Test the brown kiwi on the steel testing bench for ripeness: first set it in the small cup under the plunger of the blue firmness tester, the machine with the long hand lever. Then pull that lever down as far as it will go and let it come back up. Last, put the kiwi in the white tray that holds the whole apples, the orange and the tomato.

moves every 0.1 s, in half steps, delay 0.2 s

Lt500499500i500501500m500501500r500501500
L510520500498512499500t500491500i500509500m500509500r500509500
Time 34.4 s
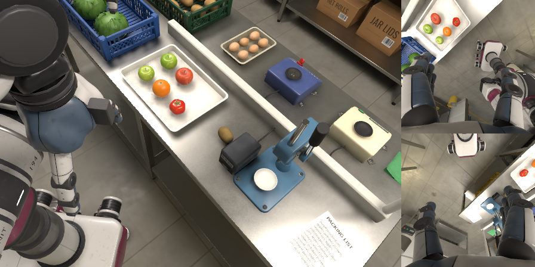C559 R471594295500600500508500600126t500425645i523574647m500574647r477574647e421575247 L469590395500600500492500400126t500576645i523426647m500426647r477426647e416570349

L524550500497530498500t500488500i500512500m500512500r500512500
L536570501494544495500t500489500i500511500m500511500r500511500e502502497
L540578502492552494500t500491500i500511500m500511500r500511500e504502501
L538576503493556493500t500493500i500511500m500511500r500511500e504500508
L535572503494556491500t500494500i500511500m500511500r500511500e502498514
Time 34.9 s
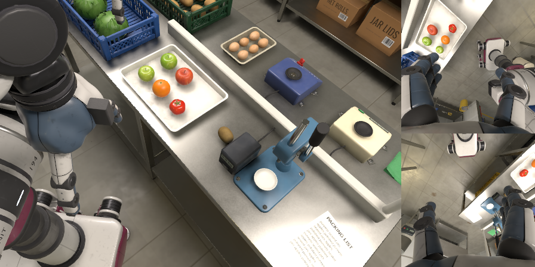C559 R471594295500600500508500600126t500425645i523574647m500574647r477574647e421575247 L474601395501600497469497405108t500564645i523439647m500439647r477439647e416570348

L535568503494556491500t500494500i500511500m500511500r500511500e503498520
L535566503495556489500t500493499i500511500m500511500r500511500e515502513
L535562503495556489500t500492499i500504500m500504500r500504500e529510501
L533560502495556489500t500491500i500504500m500504500r500504500e540514492
L533558502497556488500t500491500i500503500m500503500r500503500e533512502
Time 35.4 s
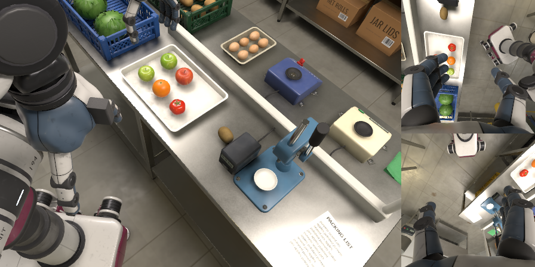C559 R471594295500600500508500600126t500425645i523574647m500574647r477574647e421575247 L485621396505599488422497437080t500553645i523456647m500456647r477456647e421571352

L532556503496556485500t500498500e529510508
L534554505496556485500t500487499i500509499m500509499r500509499e524508518
L536550504496556485500t500497500i500501500m500501500r500501500e529510518
L536550504497556483500t500497500e528512523
L536548504497554483500e521510532
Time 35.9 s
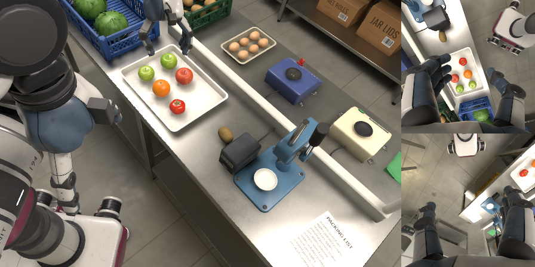C559 R471594295500600500508500600126t500425645i523574647m500574647r477574647e421575247 L493635396509598482402505479065t500544645i523461646m500461646r477461646e427574353

L541544505498554482500
L544540504500554480500
L542540503500554480500
L540544502500554480500
L538548503501554478500
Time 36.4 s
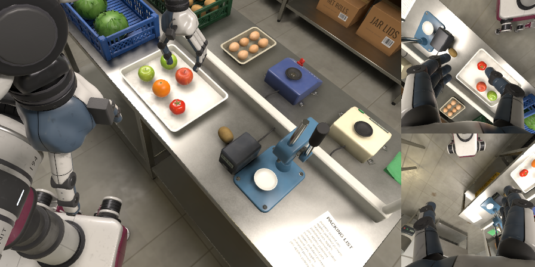C559 R471594295500600500508500600126t500425645i523574647m500574647r477574647e421575247 L504648397513596473408522533067t500543645i523459647m500459647r477459647e434577366

L535550503501554478500e515516548
L530550502499552477500e515518548
L530552502500552476500e514520549
L529554504502552474500
L529554504503552475500
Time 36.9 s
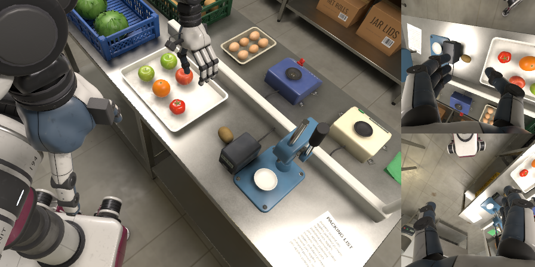C559 R471594295500600500508500600126t500425645i523574647m500574647r477574647e421575247 L513660397516593467436536568067t500543645i523459647m500459647r477459647e438580377

L529554504503550475500
L530556502503550472500
L530558502503550472500
L531558505504550471500
L531560505504550471500
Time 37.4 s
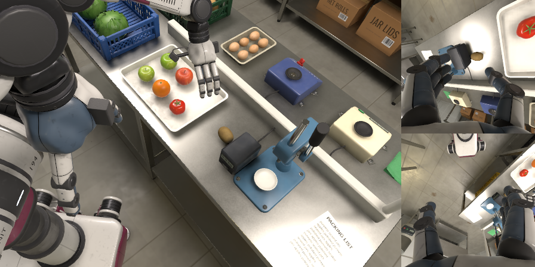C559 R471594295500600500508500600126t500425645i523574647m500574647r477574647e421575247 L521674398520590460483543589067t500543645i523459647m500459647r477459647e442588392

L532564503504548471500
L535566503505548469500
L536568504505548466500
L535572506505546466500
L538576505505544469500
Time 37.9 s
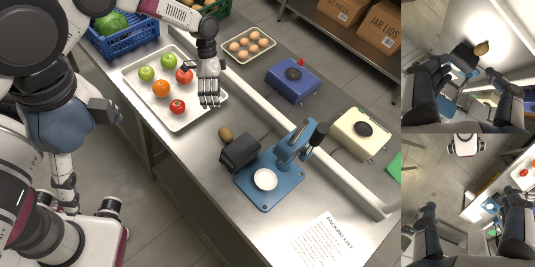C559 R471594295500600500508500600126t500425645i523574647m500574647r477574647e421575247 L531693399523585453540536584067t500543645i523459647m500459647r477459647e449606407

L539576504507542470500e524588535
L536574504506538472500e519594536
L525552506504526478500e511566523
L512524504e505532511
Le498508506
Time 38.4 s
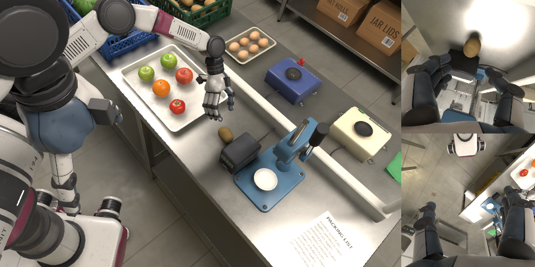C559 R471594295500600500508500600126t500425645i523574647m500574647r477574647e421575247 L539710400525581447573520566067t500543645i523459647m500459647r477459647e455625415

hold
hold
L502516494
L506532485e505524504
L510552473e511542505
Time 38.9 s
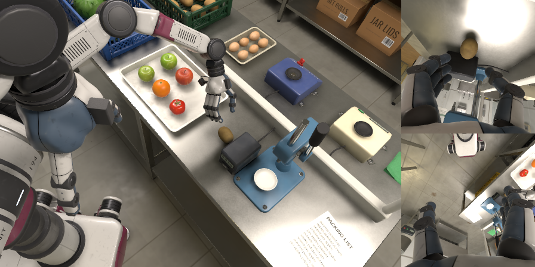C559 R471594295500600500508500600126t500425645i523574647m500574647r477574647e421575247 L540712400526581447575517564067t500543645i523459647m500459647r477459647e455629416

L513564468e514552501
L513562468e515548496
L513550472t500496500i500504500m500504500r500504500
L510534480t500488500i500512500m500512500r500512500
L507524483
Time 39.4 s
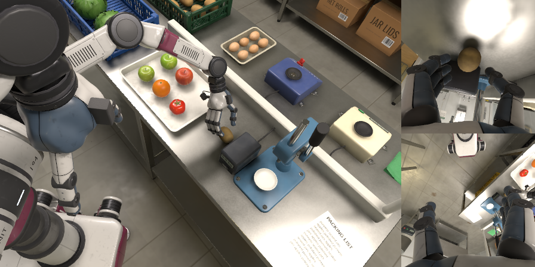C559 R471594295500600500508500600126t500425645i523574647m500574647r477574647e421575247 L543727392526581447575518564066t500543645i523460647m500460647r477460647e459641415

Lt500488500i500512500m500512500r500512500
L501504498t500497499i500502499m500502499r500502499
Lt500494498i500502499m500504499r500502499
Lt500490497i500503499m500507498r500503499
Lt500488497i500505499m500508498r500505499
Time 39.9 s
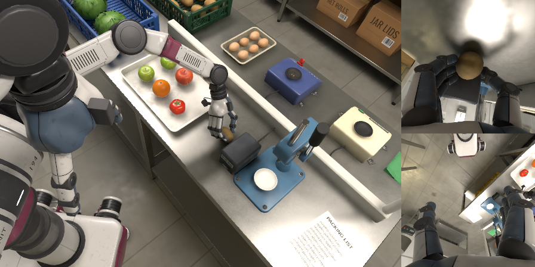C559 R471594295500600500508500600126t500425645i523574647m500574647r477574647e421575247 L544730390526581447575517564046t500533645i523472647m500469647r477472647e460643414

R513504502502498497500t500508500i500492500m500492500r500492500 Lt500488497i500506499m500510498r500506499
R534512507506494492500t500512500i500488500m500488500r500488500 L500500500i500506499m500512498
R561522512509490484500i500489500m500489500r500489500 L499490502500498500500t500489498r500503500
R581530514512484477500t500509499i500490499m500490499r500490499 L499474504502496501500i500506499m500513498r500502500
R591530514516482472500t500507499i500489499m500489499r500489499 L495448504503488502500t500489498r500502500
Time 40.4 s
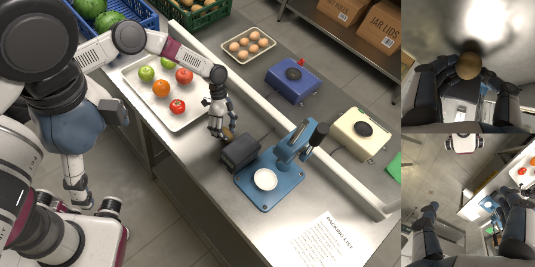C559 R478597296506600504504496600110t500435646i523562647m500562647r477562647e423576247 L544730390527581447574517565042t500529644i523474646m500470647r477478645e460642414

R589528513515480469500t500506500i500489500m500489500r500489500 L492422501505480504500
R585524509515480466500t500507500i500488500m500488500r500488500 L490404490505474504500
R581518507515480466500t500507500i500487500m500487500r500487500 L493400473508470503500
R580518506513480465500t500508500i500488500m500488500r500488500 L498412449508466503500
R579524507513480465500t500509500i500488500m500488500r500488500 L507434429508462503500
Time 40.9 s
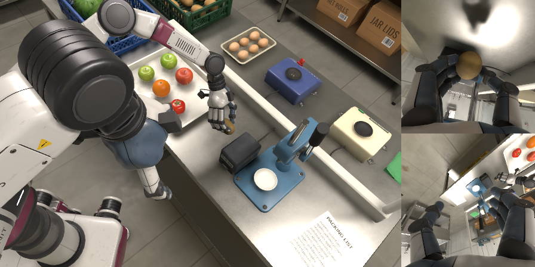C559 R499603300527595517486486598087t500443645i523548647m500548647r477548647e427578242 L543713390533583455563516576041t500529645i523475646m500470647r477479645e455628416

R575530510511482464500t500510500i500495500m500495500r500495500e517514456 L517456416506462502500
R573532511510482463500t500511500i500495500m500495500r500495500 L524472409504462501500
R573532511510482463500t500511500i500496500m500496500r500496500 L532486407504462501500
R575532512510484463500t500510500 L538496407504462498500
R579532510508486461500t500500499i500499500m500499500r500499500 L544506406504462495500
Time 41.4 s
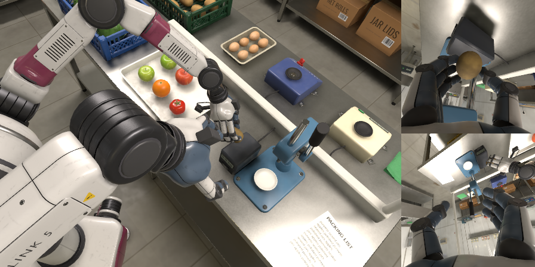C559 R522611303552579533463485592060t500457645i523535647m500535647r477535647e433583231 L548699368545586475530511595041t500529645i523475646m500470647r477479645e457602390

R583532511507486460500t500508498i500494499m500494499r500494499 L548518406504462495500
R588534512507486460500t500504500i500499500m500499500r500499500 L548530409502464494500
R591536511507488463500t500505500 L544540416502468494500
R582532510505490469500t500505500i500498500m500498500r500498500 L535540431499476494500
R566524508502494477500t500502500i500501500m500501500r500501500 L526534450501484496500
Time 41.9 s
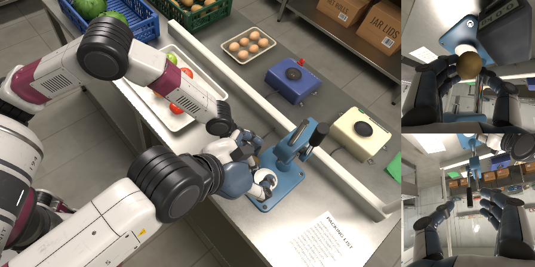C559 R542618305568558544450494586049t500464645i523531646m500531646r477531646e440588229 L559703346554584493500509600041t500529645i523475646m500470647r477479645e465603359

R543514506502496484500 L516524472500492497500
R519506504
hold
L500498500501500498500
hold
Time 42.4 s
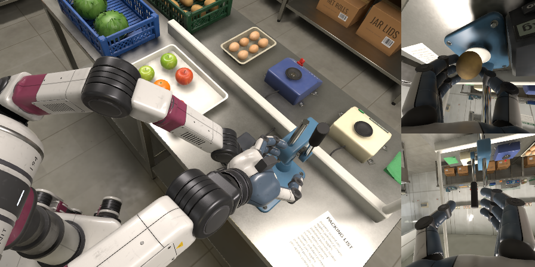C559 R554623307574547548446500584047t500466645i523532646m500532646r477532646e448595231 L564710337556583498490509599041t500529645i523475646m500470647r477479645e468613342

hold
L510504507e506512495
L522508514e515524503
L539518521
L547528527
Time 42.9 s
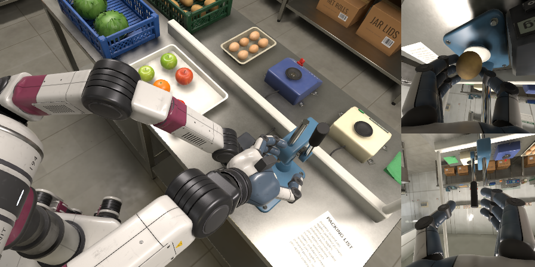C559 R554623307574547548446500584047t500466645i523532646m500532646r477532646e448595231 L566710338557582498490509599041t500529645i523475646m500470647r477479645e469615341

L542534523
L530532517
L517526510
L511522508t500491498i500504499m500509498
L508518506t500497500i500501500m500503500
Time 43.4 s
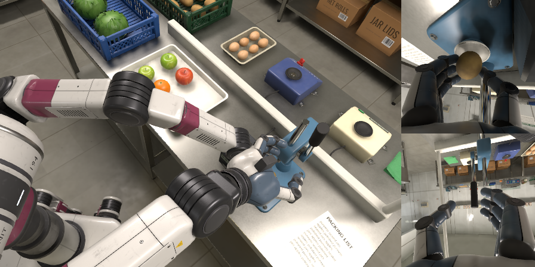C559 R554623307574547548446500584047t500466645i523532646m500532646r477532646e448595231 L575718343556583498490508599041t500529645i523475646m500470647r477479645e475628346

L505514504t500501500i500499500m500499500r500499500
L502506501t500502500i500498500m500498500r500497500
Lt500503500i500497500m500497500r500496500
L498500499t500504500i500496500m500496500r500495500
Lt500512500i500487500m500490500r500485501
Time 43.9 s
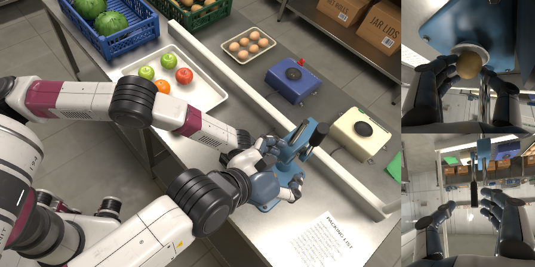C559 R554623307574547548446500584047t500466645i523532646m500532646r477532646e448595231 L576721344557582499490509599046t500531645i523473646m500468647r477477645e476631346

Lt500510500m500493499r500485501
hold
Lt500503500
hold
R508502506502500497500
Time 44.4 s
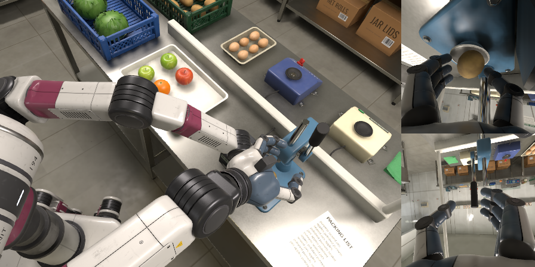C559 R554623307574547548446500584047t500466645i523532646m500532646r477532646e448595231 L576721344557582498490509599064t500541645i523460646m500460647r477461647e476631346

R520506517506498492500 Lr500499500
R533510529511494485500 L494494501
R546514538515490479500 L483480500
R553514543520488472500 L467458494
R556512545522488469500 L449438488
R555508550521488471500 L437430489
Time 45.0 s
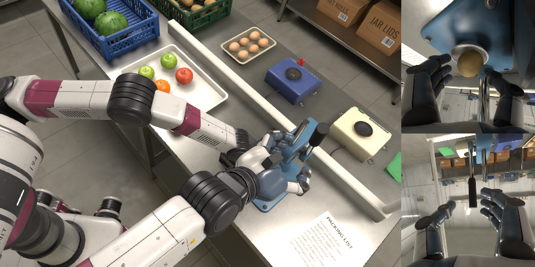C559 R561624313576536554442500582047t500466645i523532646m500532646r477532646e453601234 L575719344557582498490509599064t500542645i523460646m500460646r477460646e475627346

R555506550516490477500 L432438498
R551504539511496485500t500508500i500492500m500492500r500492500 L441456507
R542504528t500512500i500488500m500488500r500488500 L454476509
R526502519t500512500i500488500m500488500r500488500 L470490508
Rt500512500i500489500m500489500r500489500 L485498504
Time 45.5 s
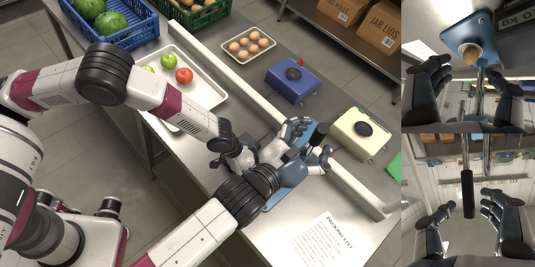C559 R575626325576512564435500576045t500468645i523531646m500531646r477531646e466626242 L560704343557582498490509599064t500542645i523460646m500460646r477460646e465606345

R504500501503500500500t500504499i500498500m500498500r500498500
Rt500509496i500496498m500496498r500497498
Rt500514493i500492496m500492496r500495497
Rt500515493i500491496m500491496r500493497
Rt500515494i500488497m500488497r500492498
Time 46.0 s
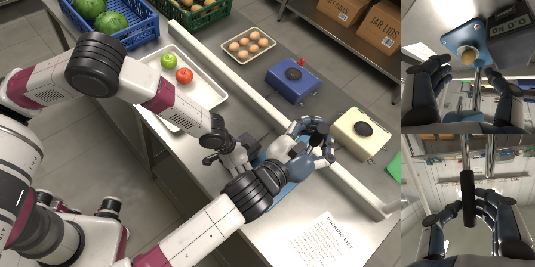C559 R578626328576511565435500576020t500482643i523520646m500520646r477517646e467632248 L556703344557582498490509599064t500542645i523460646m500460646r477460646e463603346

Rm500488497
Rr500496499
R493502493497500500500t500515494i500487496m500488496r500496499
R483508483495500504500i500488496
R468518469490500510500
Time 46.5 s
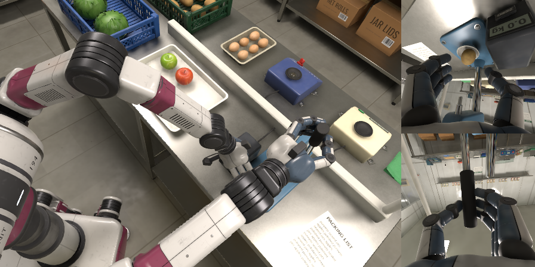C559 R578626327576511565435500576018t500483643i523520646m500520646r477513644e467631247 L556703344557582498490509599064t500542645i523460646m500460646r477460646e463603346

R452532458487500515500
R445546450483500520500
R443558449482500522500t500515494i500487496m500486496r500497499e472444440
R447568454479500522500i500491497m500484495
R450574459479500522500
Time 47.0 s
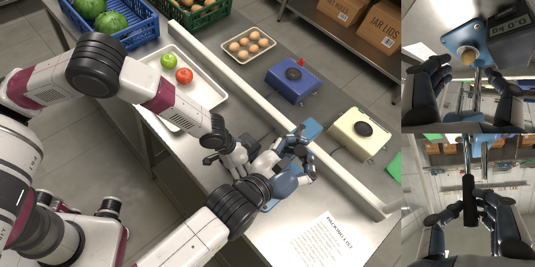C559 R566635317573527562435499576018t500485643i523517646m500521647r477509643e461615231 L556703344557582498490509599064t500542645i523460646m500460646r477460646e463603346

R459580465479498522500t500514494i500495499m500481494r500498500
R464586471481498523500
R472590477481500523500t500513495i500497500m500481494
R479592485482500522500
R486584492483500520500
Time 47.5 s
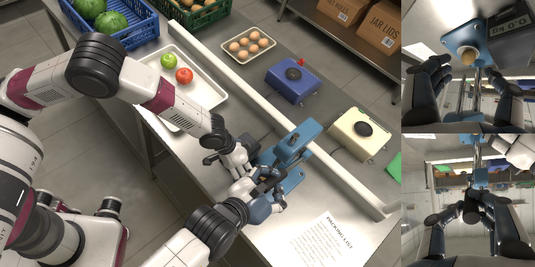C559 R555656307566550556435500576018t500486642i523509644m500522647r477507643e458612224 L556703344557582499490509599064t500542645i523460646m500460646r477460646e463603346

R492574497485500517500t500511496m500481494r500501500
R497558500488500513500t500509497i500499500m500484496r500501501
R499544502491500509500m500485496r500502501
R499530502494500505500t500508497i500498498m500484495r500504502
Rt500507497i500498498m500487496r500505503
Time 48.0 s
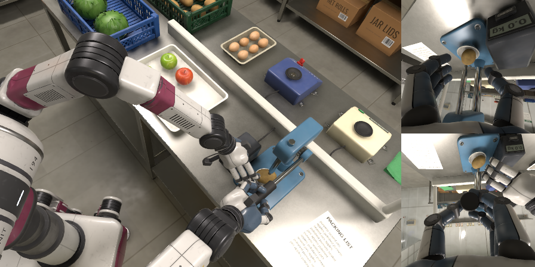C559 R553672306559563550435500576019t500485644i523511646m500521648r477506642e461616226 L556703344557582499490509599064t500542645i523460646m500460646r477460646e463603346

Rt500506498i500497498m500488496r500506504
R500518500496500505500m500487496r500507504
Rm500486496
R502514501i500496498
R502498501500500500500
R502476501504500495500
R505444504510500490500
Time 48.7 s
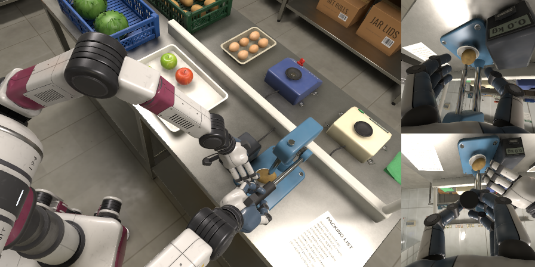C559 R553672306559563550435500576019t500484644i523511645m500521648r477506642e461616226 L556703344557582499490509599064t500542645i523460646m500460646r477460646e463603346

R511422508513500485500
R517416515516500482500t500506498i500498499r500500501e492486494
R523416519517500480500i500503501m500487496r500499500e496492499
R530420524517500480500e500496510
R535424530517500480500t500505499m500488497e506502522
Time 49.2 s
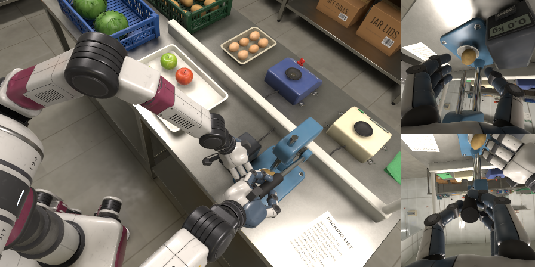C559 R555656308566551556435500576019t500484644i523508644m500521648r477512645e458612224 L556703344557582499490509599064t500542645i523460646m500460646r477460646e463603346

R541428535517500480500m500488496e513514529
R546432538518500478500
R551438542518500478500m500489497r500501500
R554444544518500478500t500505499i500501501m500490497
R551454542517500480500t500504498r500499499
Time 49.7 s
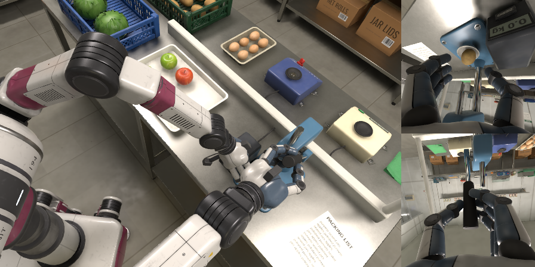C559 R567635318573528562435500576019t500483645i523511645m500520647r477512646e462617232 L556703344557582499490509599064t500542645i523460646m500460646r477460646e463603346

R546464536515500483500t500503499m500493498r500498499
R537474527512502487500t500502499i500499499m500498499r500498499
R530482517508502489500t500501499m500502500r500498499
R517488507t500499499i500499498m500504500r500499499
Rt500498499i500500499m500505500r500501499
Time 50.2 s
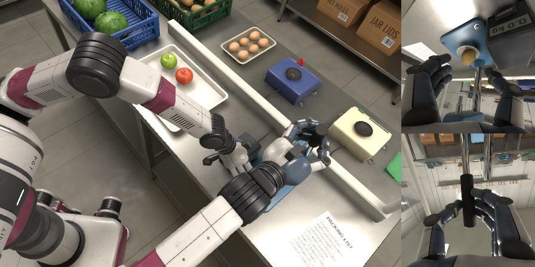C559 R576628327575514565435500576020t500481645i523514646m500519647r477517647e467629244 L556703344557582499490509599064t500542645i523460646m500460646r477460646e463603346

Rt500497500i500501500m500505500r500503500
Rt500488500i500512502m500510500r500514500
R506494499t500487500i500519502m500510499r500515500
Ri500519501m500506499r500512500
Rt500494500i500510500
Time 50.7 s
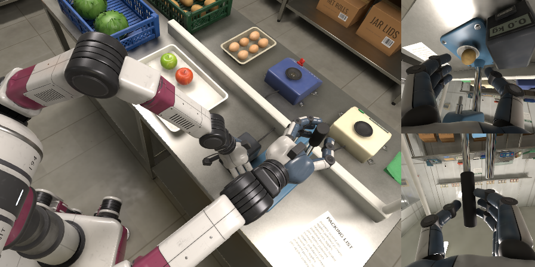C559 R578626327575512565435501576040t500472645i523525646m500530647r477526646e468632247 L556703344557582499490509599064t500542645i523460646m500460646r477460646e463603346

Ri500501500
R492496494 L507504500t500501500i500499500m500499500r500499500
R479496485i500497500 L519510501499500502500
R461492472 L535520503498500503500
R444490457 L551532505498500506500
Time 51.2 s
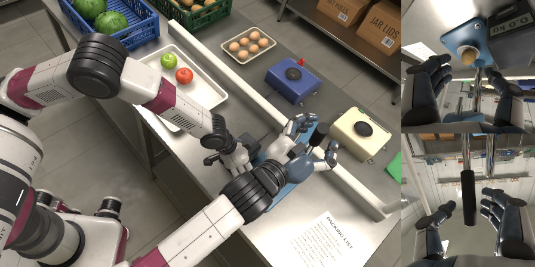C559 R576626326576511564435501576047t500467645i523533646m500532646r477532646e467629243 L558704344556583498490509599065t500542645i523459646m500459646r477460646e464604346

R440486437 L560544506497502508500
R451484418 L563554506495502506500
R463486421500500503500 L558556502496502505500
R475492440 L544552497
R481494464 L530540499t500493500i500507500m500507500r500507500
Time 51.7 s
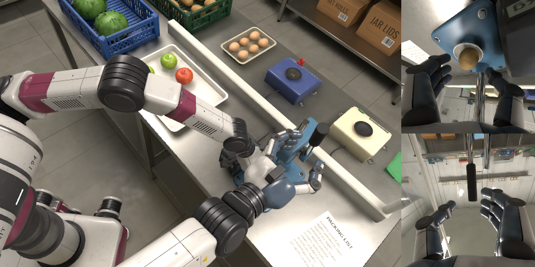C559 R564622311576510564436500576047t500467645i523532646m500532646r477532646e456605232 L571714345551586496490511599066t500542645i523459646m500459646r477460646e473619349

R489496487 L519530501t500488500i500512500m500512500r500512500
L513520499t500488500i500512500m500512500r500512500
Lt500495500i500503500m500503500r500502500
L503504500t500495499i500502500m500502500r500502500
Lt500491497i500503499m500504499r500503499
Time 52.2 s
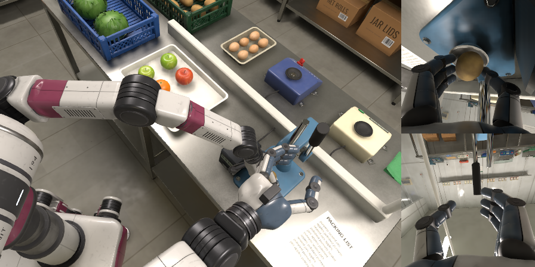C559 R561622304576511564435500576047t500467645i523532646m500532646r477532646e452602223 L577723344551586495491511599047t500533645i523470646m500469647r477470647e477634350

Lt500487497i500506499m500507499r500506499
L500500500t500489497m500508498
Lt500489498i500506499m500511498r500505499
L497494498t500489498i500506499m500513498r500505499
L490482493
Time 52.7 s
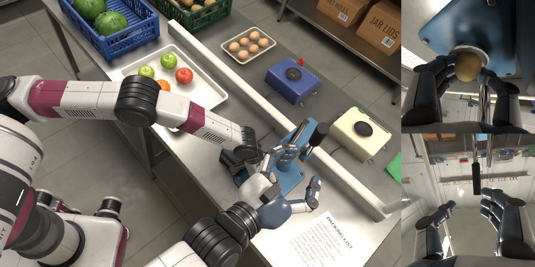C559 R561621304576511564435500576047t500467645i523532646m500532646r477532646e452602223 L577723344551586495491511599043t500529644i523473646m500468646r477474646e478635350

L479464488t500489497i500506499e486454482
L463446486t500488497i500505499
R498498499 L449432492
L437428511
L428436534
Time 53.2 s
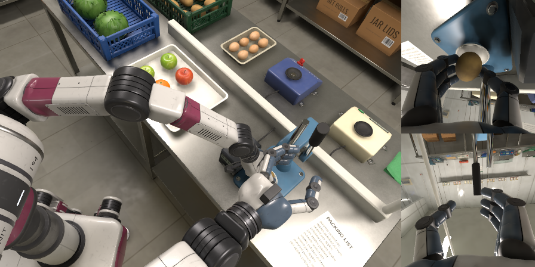C559 R561621304576511564435500576047t500467645i523532646m500532646r477532646e452602223 L570713342551586495491511599041t500529645i523474646m500470647r477476645e473620348

L427450556
L432464574
L438478586498500503500
L443486592
L450492597
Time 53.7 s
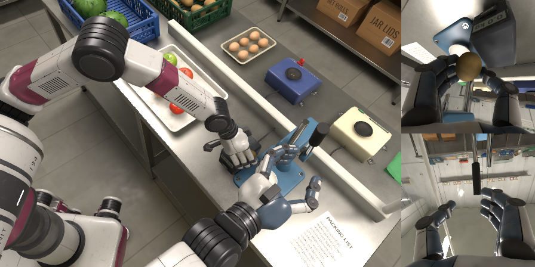C559 R561621304576511564435500576047t500467645i523532646m500532646r477532646e452602223 L554701355552586495491511599041t500529645i523474646m500470647r477476645e463602356

L453496599
L455500600500498503500
L457504600
L462506601
L463510602499500502500
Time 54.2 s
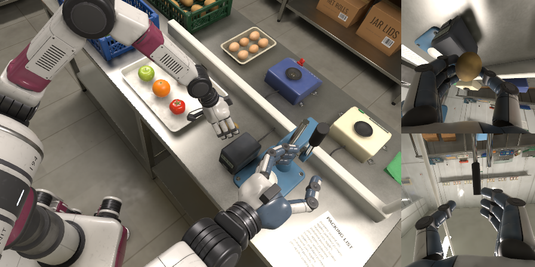C559 R561621304576511564435500576047t500467645i523532646m500532646r477532646e452602223 L540700383550586494490512599041t500529645i523474646m500470647r477476645e453594383

L465512603
L465514603e468518571
L468516603
L469518601
L469524601
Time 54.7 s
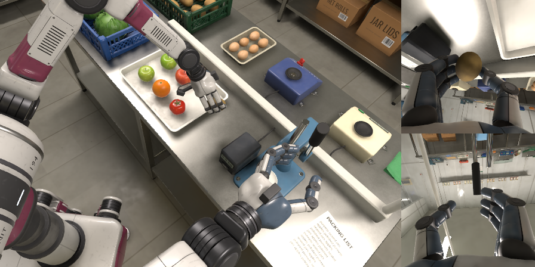C559 R561621305576511564435500576047t500467645i523532646m500532646r477532646e452602223 L531703407550587494490513599041t500529645i523474646m500470647r477476645e446597401

L470526599499498502500
L473526592
L477524580
L483518562
L487512542
